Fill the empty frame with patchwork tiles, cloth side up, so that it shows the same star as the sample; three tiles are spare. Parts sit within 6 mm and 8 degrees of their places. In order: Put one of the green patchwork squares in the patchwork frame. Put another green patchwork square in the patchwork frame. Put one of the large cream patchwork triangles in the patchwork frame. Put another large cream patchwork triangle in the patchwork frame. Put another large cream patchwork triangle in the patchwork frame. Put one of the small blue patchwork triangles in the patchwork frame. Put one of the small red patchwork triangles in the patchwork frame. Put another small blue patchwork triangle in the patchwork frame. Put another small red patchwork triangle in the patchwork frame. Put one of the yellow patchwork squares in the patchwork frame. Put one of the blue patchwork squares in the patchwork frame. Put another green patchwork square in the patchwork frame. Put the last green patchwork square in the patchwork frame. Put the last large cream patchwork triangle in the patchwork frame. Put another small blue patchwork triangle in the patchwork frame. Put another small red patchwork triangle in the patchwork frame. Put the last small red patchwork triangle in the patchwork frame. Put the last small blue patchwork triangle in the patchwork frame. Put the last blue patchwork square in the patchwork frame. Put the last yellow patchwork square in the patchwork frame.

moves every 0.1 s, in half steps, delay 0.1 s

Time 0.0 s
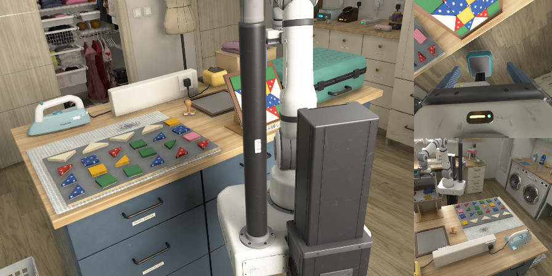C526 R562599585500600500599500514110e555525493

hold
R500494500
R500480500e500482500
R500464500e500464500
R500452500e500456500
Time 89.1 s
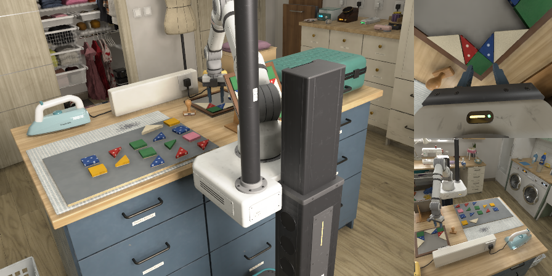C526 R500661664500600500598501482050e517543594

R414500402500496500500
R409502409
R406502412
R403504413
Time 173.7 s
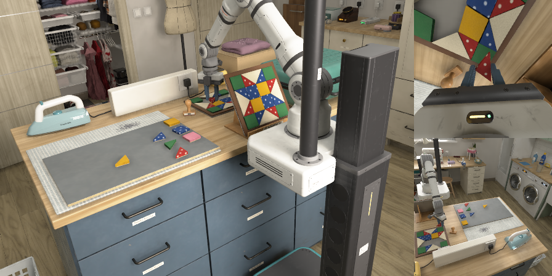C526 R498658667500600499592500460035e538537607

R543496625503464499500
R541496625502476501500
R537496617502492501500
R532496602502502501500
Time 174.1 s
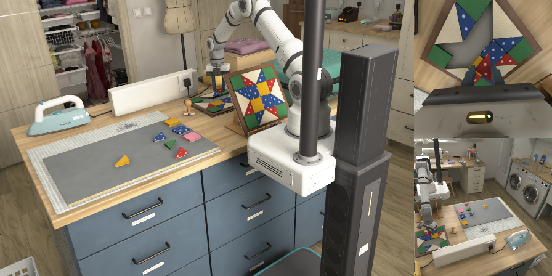C526 R507657694500600499598500482035e543548621

R523496574502504501500
R514498545
R505498521
hold
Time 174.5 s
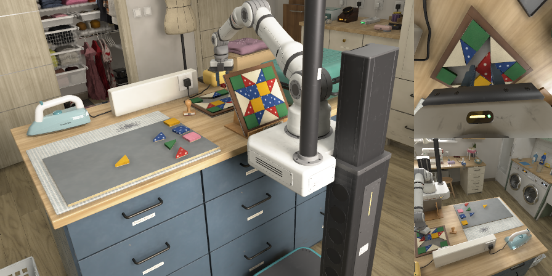C526 R512656709500600500598500480035e545559630

hold
hold
hold
R502510505
R505522510
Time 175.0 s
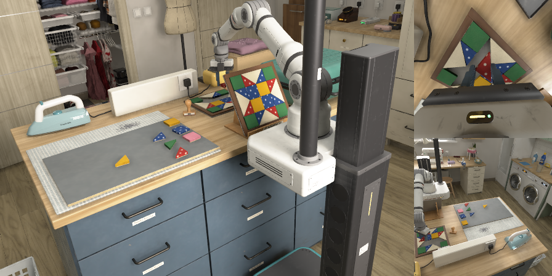C526 R512656709500600500598500480035e545559630

R506534513
R506538513
R505538510
R504536508
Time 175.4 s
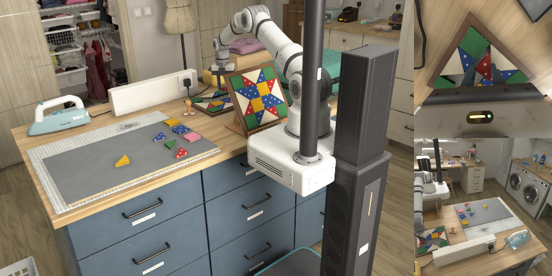C526 R513664712500600500598500480035e545564633

R501528504
R501520503
R503510503
R506504506500500500510
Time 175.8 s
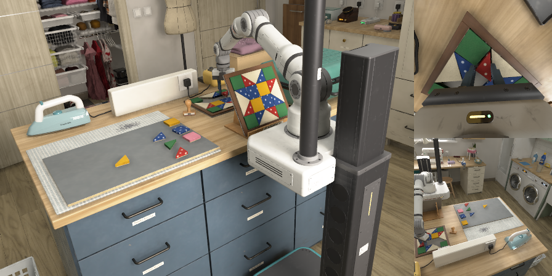C526 R514669713500600500598500480035e545569635

hold
R504500501
hold
R500500500
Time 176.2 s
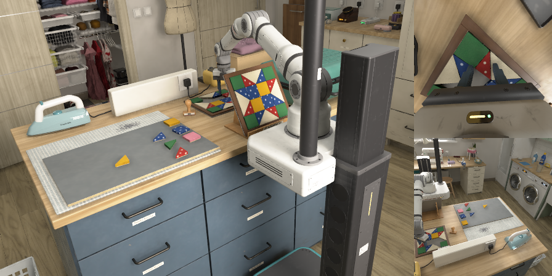C526 R514670714500600500598500480045e545570636

hold
hold
R500484500
R499470496
R492460476
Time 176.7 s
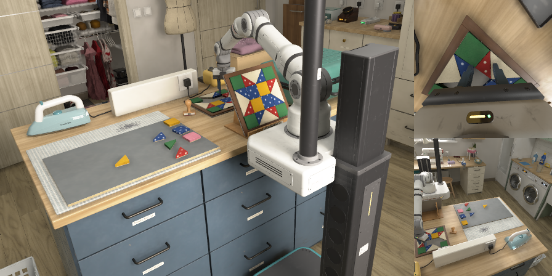C526 R514668714500600500598500480045e545569636

R484462450500500500507
R472472418
R464486392
R460496380
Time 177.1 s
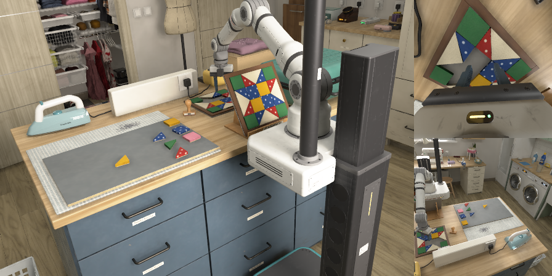C526 R510661700500600500598500480052e544557629

R460500380
R460504380
R458504379
R458502379
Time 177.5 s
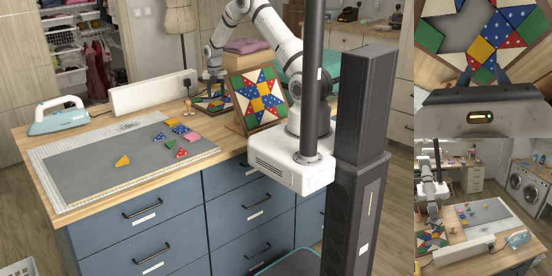C526 R501662674500600501598500480052e540544615

R458502379498500499500
R455502380
R455500380
R458498379
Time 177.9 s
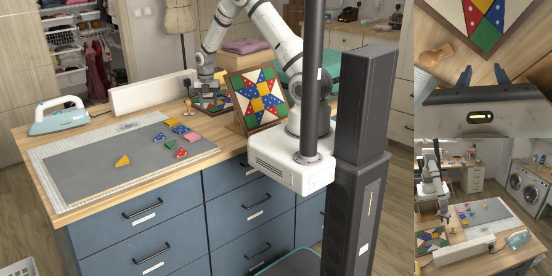C526 R491662648500600500598500480052e534535602

R460498380
R460500380
R462500379
R464498379500498500500
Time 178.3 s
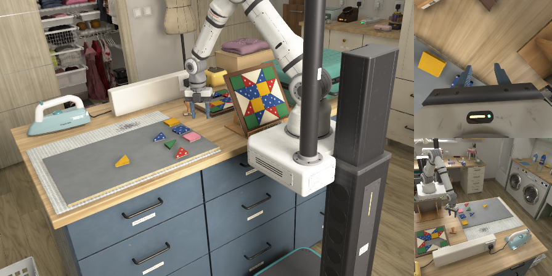C526 R483662621500600500598500480052e530530588

R465496377
R465496377497498501500
R467498378497498501500
R467496378
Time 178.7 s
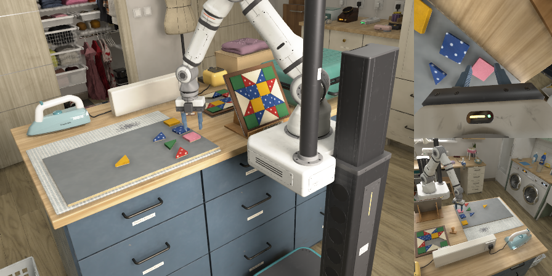C526 R475661594500600500598500481052e526527574

R466496380500498500500
R468496387
R471496401
R478498429
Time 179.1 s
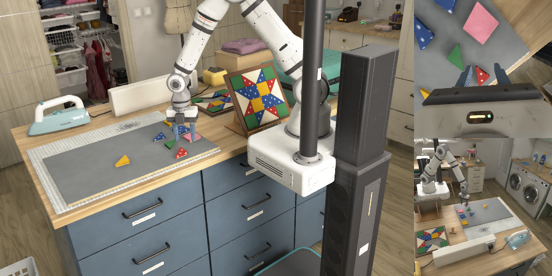C526 R468661569500600501598500482052e523526561

R487498457
R494500481
R498500495498498499500
hold
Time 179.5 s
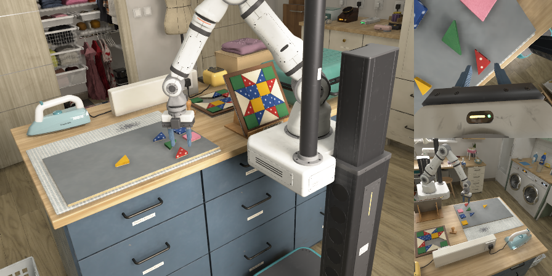C526 R466660560500600500598500482052e521527555

hold
R502514501
R502530501499498502500
R502538501
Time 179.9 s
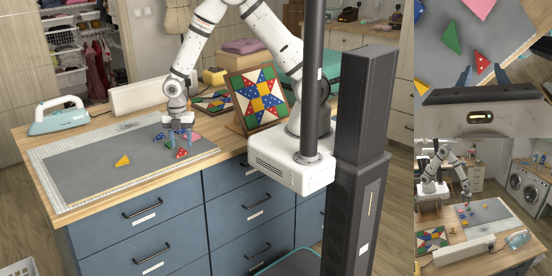C526 R466662560500600500599500483052e521527555

R502536501500500500480
R502522501
R500510500
hold
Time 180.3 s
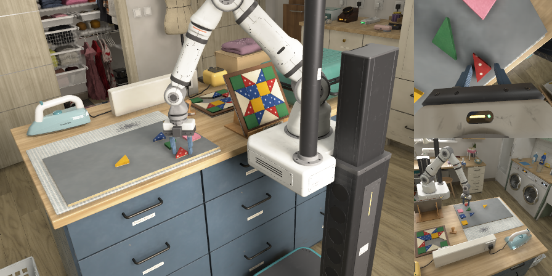C526 R466669561500600500599500484047e516531556

hold
hold
hold
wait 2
R500484500
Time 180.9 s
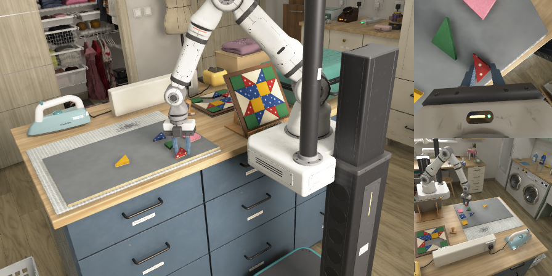C526 R466669561500600500599500484035e516531556

R501470504500502500500
R506460525500510500500
R511458553500518500500
R519464585500530500500
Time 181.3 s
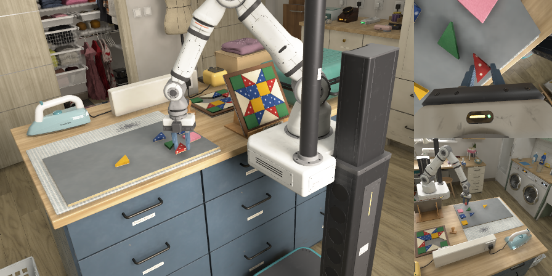C526 R467664563500600500598500481035e520528557

R523472610500538500500
R525480621500540500500
R526486624503540499500
R529490623503540499500
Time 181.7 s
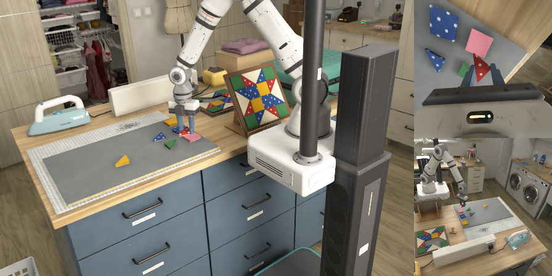C526 R471658581500600499591500460035e526525567

R527492622502538501500
R528494624500538500500
R530496625501538498500
R536498621503538499500
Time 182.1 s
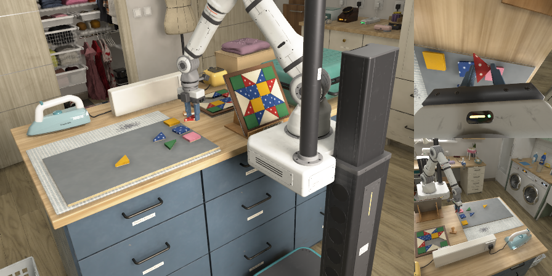C526 R477655612499600499573500432035e530526580

R541498618503540499500
R548498617502540501500
R552500616502540501500
R548500617501540498500
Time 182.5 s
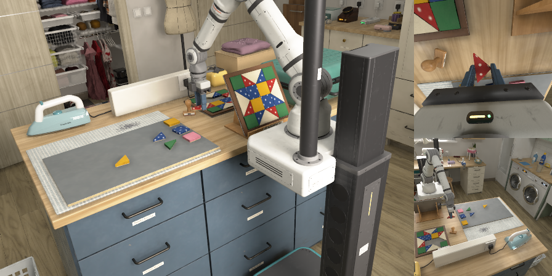C526 R486655638500600500550500413035e534530593

R538500620501540498500
R523502622500540500500
R509502624502542501500
R498502625503542499500
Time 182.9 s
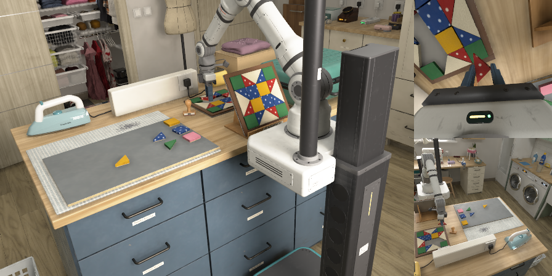C526 R494655661500600499525499403035e538537607

R490504624503540499500
R487504616502536501500
R486504601502530501500
R489502573502522501500
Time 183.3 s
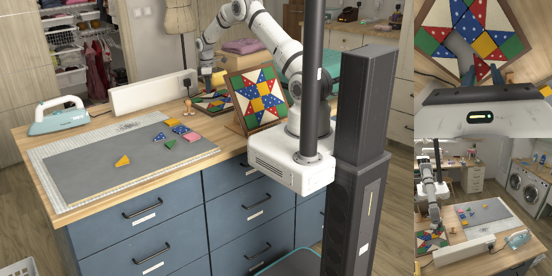C526 R493656691500600500491500400035e536553621

R493500544500514500500
R496498518
R499500504
R498500499502500501500
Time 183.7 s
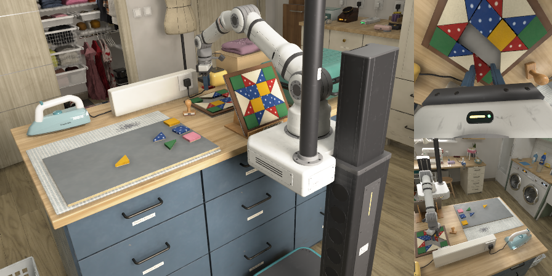C526 R492656702500600499479499402035e535563627

hold
hold
R496510501
R490520505500498500500
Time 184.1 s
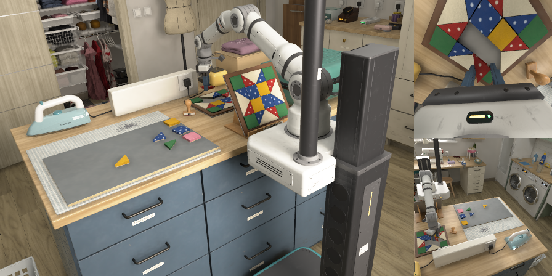C526 R491656702500600500479500402035e535563627

R485532507
R485538507
R490540505
R492536504
